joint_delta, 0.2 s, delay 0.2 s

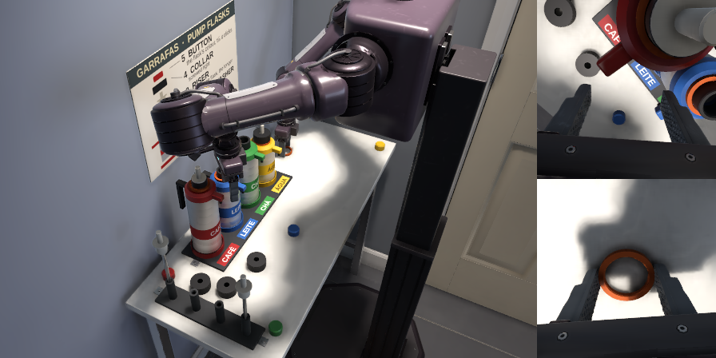R joints 55 37 -109 64 -42 -8 108, 435 -285 14, 0 0 -100, 17 -99 0, 54. L joints 86 50 -113 118 -68 -14 -157, 367 191 245, 0 0 -100, 74 -68 0, 69. Torso joints 939. Base. Camera -156 964 1111, 35 -66 -67, -88 -47 0

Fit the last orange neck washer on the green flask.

R570564500639438465548494 L501501501502499501501500 T499 B500500500
